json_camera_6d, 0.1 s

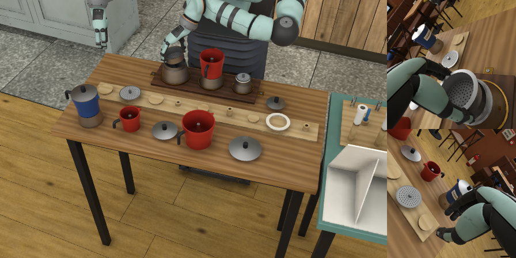R -299 -291 1407, 2 69 73, -3 73 -69, 24, tips 13 21 104, 18 57 105, 4 58 105. L -67 -262 1458, 1 63 78, 83 -43 34, 68, tips 13 0 105, 18 -83 106, 3 -78 106. Base. Camera 1788, -1 -69 -73
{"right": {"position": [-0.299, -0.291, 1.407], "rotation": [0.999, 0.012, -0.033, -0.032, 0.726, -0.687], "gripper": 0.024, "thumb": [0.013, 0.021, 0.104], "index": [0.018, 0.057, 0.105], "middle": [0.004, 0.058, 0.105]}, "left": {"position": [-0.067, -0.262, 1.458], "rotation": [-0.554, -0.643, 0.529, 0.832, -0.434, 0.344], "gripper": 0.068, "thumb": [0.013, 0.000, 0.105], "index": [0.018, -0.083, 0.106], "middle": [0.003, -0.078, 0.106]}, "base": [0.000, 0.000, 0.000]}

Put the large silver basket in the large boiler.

{"right": {"position": [-0.298, -0.290, 1.406], "rotation": [0.999, 0.013, -0.032, -0.032, 0.726, -0.687], "gripper": 0.024, "thumb": [0.013, 0.021, 0.104], "index": [0.018, 0.058, 0.105], "middle": [0.004, 0.058, 0.106]}, "left": {"position": [-0.066, -0.261, 1.458], "rotation": [-0.552, -0.673, 0.493, 0.834, -0.434, 0.342], "gripper": 0.053, "thumb": [0.013, -0.013, 0.106], "index": [0.017, -0.074, 0.108], "middle": [0.003, -0.075, 0.105]}, "base": [0.000, 0.000, 0.000]}
